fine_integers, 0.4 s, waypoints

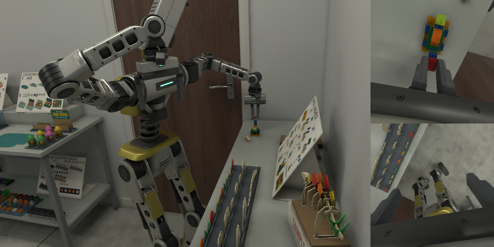R 340 -259 418, 0 0 -100, -41 -91 0, 110. L 218 547 93, 0 0 -100, -92 -40 0, 15. Base. Camera 950 -854 651, -62 70 -34, 77 63 -10
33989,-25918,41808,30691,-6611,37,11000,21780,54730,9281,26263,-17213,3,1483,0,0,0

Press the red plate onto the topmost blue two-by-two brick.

33999,-25905,41802,30690,-6609,39,11000,21730,54818,8972,26253,-17221,7,0,-5,-7,2
